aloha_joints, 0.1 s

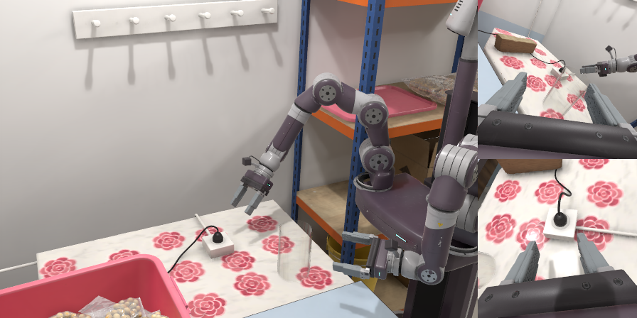R joints 30 12 41 100 103 34 37, 504 -303 130, 69 23 -69, 32 -95 0, 62. L joints 25 -3 71 110 -73 -85 -159, 386 103 186, 66 -75 -7, -69 -65 32, 94. Torso joints 573. Camera 1070 984 979, -36 -83 -43, -92 40 0
[0.428, -0.053, 1.243, 1.922, -1.274, -1.491, -2.783, 1.00, 0.519, 0.210, 0.712, 1.754, 1.795, 0.590, 0.642, 0.66, 0.573]

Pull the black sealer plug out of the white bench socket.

[0.428, -0.052, 1.243, 1.921, -1.275, -1.492, -2.784, 1.00, 0.483, 0.280, 0.871, 1.596, 2.090, 0.662, 0.436, 0.66, 0.574]
